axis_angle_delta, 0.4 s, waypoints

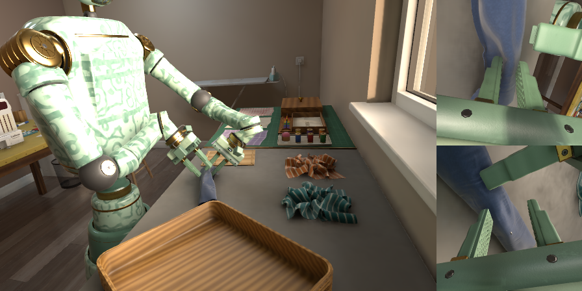R 348 39 69, 61 6 -79, 79 1 62, 45. L 360 82 46, -68 -22 -70, -72 -1 70, 18. Base. Camera 670 -792 454, -28 90 -33, 96 27 -8

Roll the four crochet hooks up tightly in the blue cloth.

right position: -0.1 -1.7 1.7; rotation: 0.19 0.98 -0.06 7.3
left position: 0.1 0.0 0.0; rotation: 0.29 -0.90 -0.32 1.0
base: 0.0 0.0 0.0
